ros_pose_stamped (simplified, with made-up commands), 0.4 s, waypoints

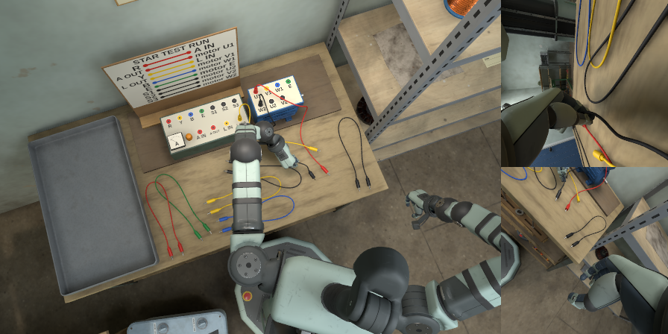R 383 -256 971, -29 -16 -94, 81 49 -33, 17, tips 13 19 104, 12 60 105, 6 36 62, -8 34 55. L 479 153 851, 32 -48 -82, 84 55 0, 0, tips 9 -40 104, 16 -42 105, 5 -40 56, -9 -37 47. Base. Camera 79 207 2268, 23 6 -97, 26 -97 0
right_pose: {position: {x: 0.3831, y: -0.2559, z: 0.9710}, orientation: {x: -0.484, y: -0.859, z: 0.142, w: 0.089}}
right_gripper: {position: 0.0171}
right_thumb: {thumb_x: 0.0127, thumb_y: 0.0186, thumb_z: 0.1044}
right_index: {index_x: 0.0124, index_y: 0.0603, index_z: 0.1050}
right_middle: {middle_x: 0.0056, middle_y: 0.0362, middle_z: 0.0625}
right_ring: {ring_x: -0.0082, ring_y: 0.0339, ring_z: 0.0553}
left_pose: {position: {x: 0.4786, y: 0.1527, z: 0.8507}, orientation: {x: 0.454, y: 0.838, z: -0.142, w: 0.267}}
left_gripper: {position: 0.0000}
left_thumb: {thumb_x: 0.0087, thumb_y: -0.0399, thumb_z: 0.1042}
left_index: {index_x: 0.0162, index_y: -0.0416, index_z: 0.1052}
left_middle: {middle_x: 0.0055, middle_y: -0.0397, middle_z: 0.0557}
left_ring: {ring_x: -0.0086, ring_y: -0.0365, ring_z: 0.0466}
base: {forward: 0.0000, left: 0.0000, turn_left: 0.000}

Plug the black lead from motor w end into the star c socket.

right_pose: {position: {x: 0.3831, y: -0.2561, z: 0.9710}, orientation: {x: -0.484, y: -0.859, z: 0.142, w: 0.089}}
right_thumb: {thumb_x: 0.0129, thumb_y: 0.0187, thumb_z: 0.1044}
right_index: {index_x: 0.0123, index_y: 0.0608, index_z: 0.1050}
right_middle: {middle_x: 0.0056, middle_y: 0.0363, middle_z: 0.0627}
right_ring: {ring_x: -0.0082, ring_y: 0.0347, ring_z: 0.0549}
left_pose: {position: {x: 0.4786, y: 0.1525, z: 0.8507}, orientation: {x: 0.454, y: 0.838, z: -0.142, w: 0.267}}
left_thumb: {thumb_x: 0.0132, thumb_y: -0.0330, thumb_z: 0.1041}
left_index: {index_x: 0.0144, index_y: -0.0465, index_z: 0.1042}
left_middle: {middle_x: 0.0055, middle_y: -0.0372, middle_z: 0.0593}
left_ring: {ring_x: -0.0086, ring_y: -0.0345, ring_z: 0.0512}
base: {forward: 0.0000, left: 0.0000, turn_left: -0.001}
